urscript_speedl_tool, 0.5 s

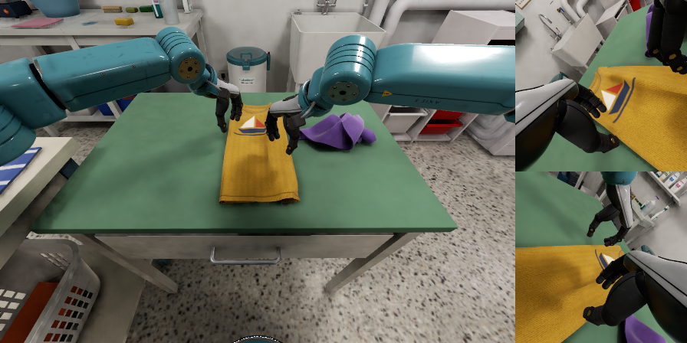R 57 312 368, 0 100 0, -54 0 84, 46, tips 15 16 124, 21 78 125, 4 78 125. L -77 322 468, 0 100 0, -44 0 -90, 45, tips 15 -17 125, 21 -77 125, 4 -77 126. Base. Head 0 49. Camera 1215, 0 75 66, 100 0 0

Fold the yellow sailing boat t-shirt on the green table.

speedl(in_tool([-0.107, 0.116, 0.065, -0.01, 0.00, 0.22]), a=5) # right
rq_move(132) # right
set_thumb([0.000, 0.000, 0.000]) # right
set_index([0.000, 0.000, 0.000]) # right
set_middle([0.000, 0.000, 0.000]) # right
speedl(in_tool([0.008, 0.016, 0.051, 0.00, 0.00, -0.05]), a=5) # left
rq_move(135) # left
set_thumb([0.000, 0.000, 0.000]) # left
set_index([0.000, 0.000, 0.000]) # left
set_middle([0.000, 0.000, 0.000]) # left
set_base([0.000, 0.000, 0.000])
set_head([0.00, 0.00])
